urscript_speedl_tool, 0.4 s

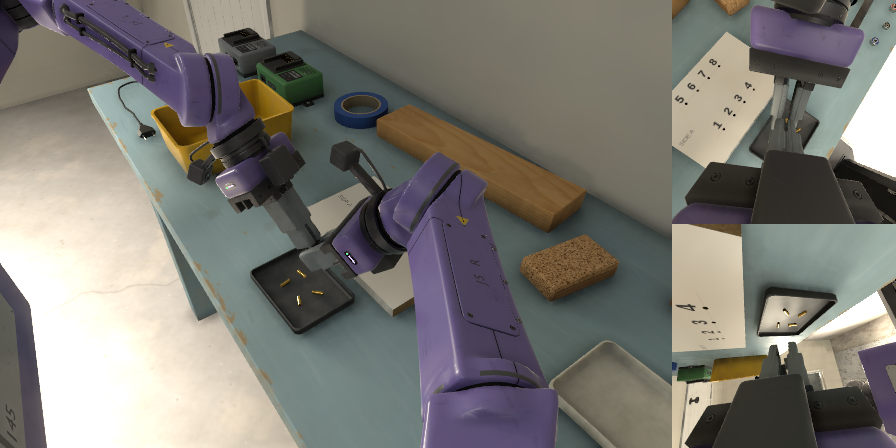R -43 444 443, -63 69 37, -51 0 -86, 14. L -58 419 452, 48 83 -28, -51 0 -86, 4. Camera 1332, -3 66 75, 100 4 0

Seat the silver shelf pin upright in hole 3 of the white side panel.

speedl(in_tool([0.058, 0.070, -0.096, 0.00, 0.00, 0.00]), a=5) # right
rq_move(202) # right
speedl(in_tool([0.037, -0.089, 0.035, 0.00, -0.33, 0.00]), a=5) # left
rq_move(255) # left
